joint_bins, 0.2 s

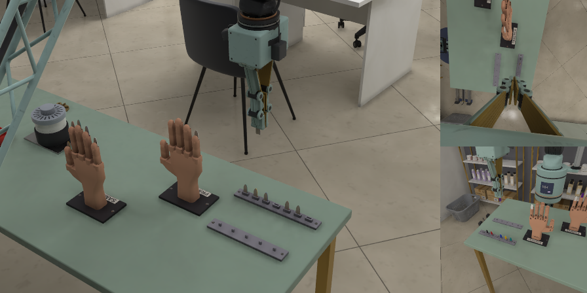R joints 6 35 89 -1 55 -96, 854 -92 1128, 1 -1 -100, 100 0 1, 1. Torso joints 166. Camera -165 -738 1869, 66 50 -56, 58 -81 -3

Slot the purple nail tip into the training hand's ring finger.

118 121 133 128 129 138 0 128
